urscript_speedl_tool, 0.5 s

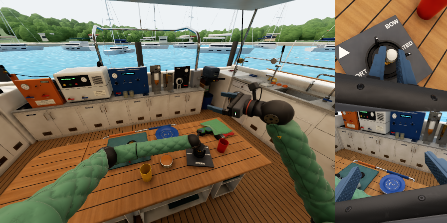R 235 243 478, -63 16 76, 72 -25 65, 110. L 252 693 583, 47 77 44, 68 0 -73, 18. Camera 811, 0 54 84, 100 0 0

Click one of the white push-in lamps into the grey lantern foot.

speedl(in_tool([0.000, 0.000, 0.000, 0.00, 0.00, 0.00]), a=5) # right
rq_move(0) # right
speedl(in_tool([-0.031, -0.003, 0.039, 0.00, 0.00, 0.00]), a=5) # left
rq_move(255) # left
